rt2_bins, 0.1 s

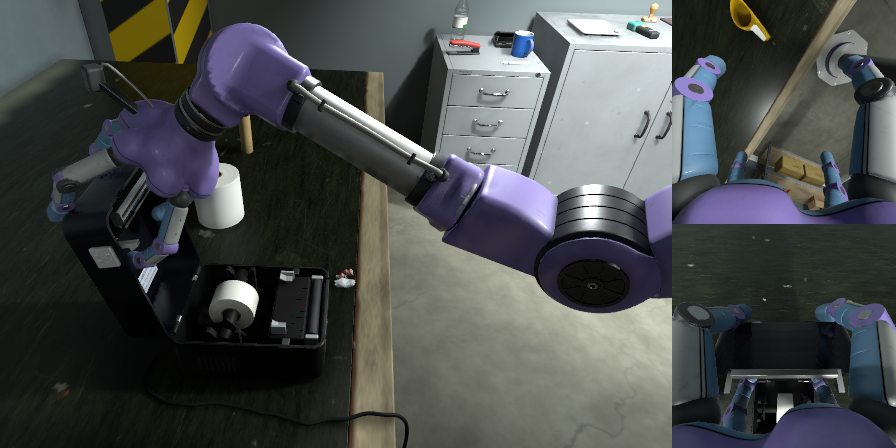R 910 -277 243, 67 19 -72, -30 -82 -49, 122, tips 0 -71 179, 70 -1 179, 0 70 179, -69 0 179. L 444 406 399, 0 0 -100, 0 -100 0, 195, tips 0 110 179, 110 0 179, 0 -110 179, -110 0 179. Camera 489 117 611, 23 -76 -61, -95 -31 2

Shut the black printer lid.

0 115 125 132 127 132 128 98 128 128 128 128 128 128 128 128 128 128 128 128 128 128 128 128 128 128 0 128 128 128 128 128 128 128 128 128 128 128 128
